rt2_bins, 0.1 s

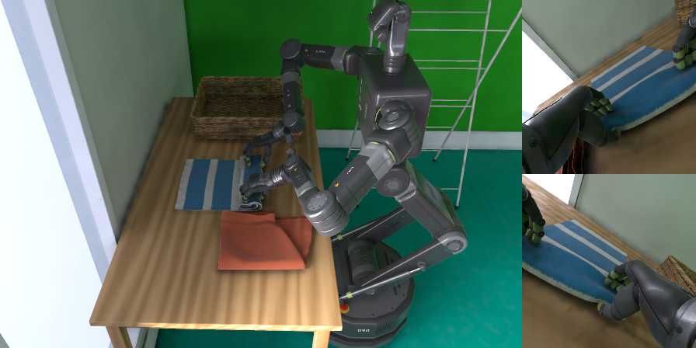R 448 -94 30, 23 15 -96, 97 3 23, 38, tips 15 20 125, 21 72 126, 4 73 125, -13 72 122, -27 73 109. L 449 97 30, 23 -15 -96, -97 4 -24, 37, tips 15 -20 124, 21 -72 125, 4 -73 125, -12 -72 121, -28 -75 110. Base. Camera 403 1298 1080, 1 -78 -62, -100 -2 0

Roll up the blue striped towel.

0 129 128 129 128 128 128 176 128 129 128 128 126 128 128 127 128 128 127 128 128 126 128 129 128 128 128 129 128 175 128 126 128 128 129 128 128 129 128 128 129 128 128 129 128 128 128 128
